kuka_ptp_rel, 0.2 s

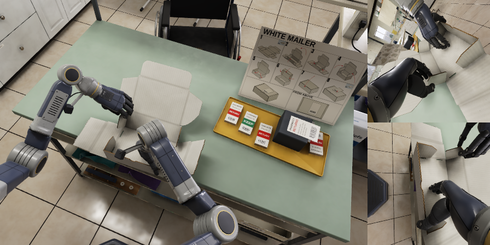R joints 22 65 -71 85 62 -91 2, 476 -51 890, -22 -32 -92, 55 74 -39, 96, tips 16 -8 122, 21 106 124, 4 106 125, -13 107 122, -28 103 103. L joints 17 55 -22 63 60 -95 -77, 601 127 930, 22 -9 -97, -2 100 -10, 19, tips 16 -31 123, 21 -64 124, 4 -67 124, -12 -68 121, -28 -70 109. Torso joints 548. Base. Camera 159 -271 1753, 51 17 -84, 37 -93 4

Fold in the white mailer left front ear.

L: PTP_REL {A1 -0.19, A2 -0.25, A3 -0.06, A4 -0.75, A5 -0.18, A6 0.68, A7 -0.68}
L: GRIP(24.8)
L: SET_thumb({thumb_x -0.9, thumb_y 5.8, thumb_z 1.3})
L: SET_index({index_x 0.0, index_y -3.8, index_z 1.0})
L: SET_middle({middle_x 0.0, middle_y -0.2, middle_z 1.1})
